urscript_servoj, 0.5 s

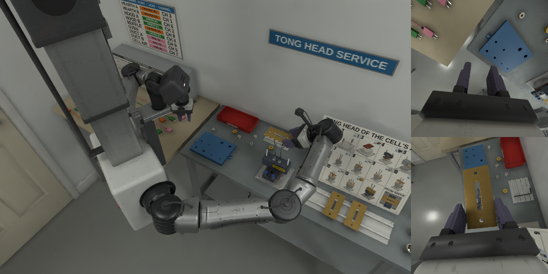R joints 85 31 -68 61 -53 97 -77, 613 -160 286, -33 69 -64, 90 43 0, 58. L joints 85 68 -76 141 -84 97 -52, 333 274 204, 0 0 -100, 83 -56 0, 34. Torso joints 330. Base. Camera -13 -735 1215, 27 62 -74, 87 -48 -8
servoj([1.4896, 0.5383, -1.1935, 1.0705, -0.9208, 1.6994, -1.3428]) # right
rq_move(99) # right
servoj([1.4841, 1.1927, -1.3197, 2.4550, -1.4624, 1.7013, -0.9020]) # left
rq_move(163) # left
set_torso([0.330])
set_base([0.000, 0.000, 0.0000])

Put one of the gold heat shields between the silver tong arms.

servoj([1.4547, 0.5420, -1.2052, 1.0852, -0.9268, 1.6813, -1.3757]) # right
rq_move(126) # right
servoj([1.4826, 1.1940, -1.3206, 2.4563, -1.4642, 1.7002, -0.9022]) # left
set_base([0.000, 0.000, 0.0004])
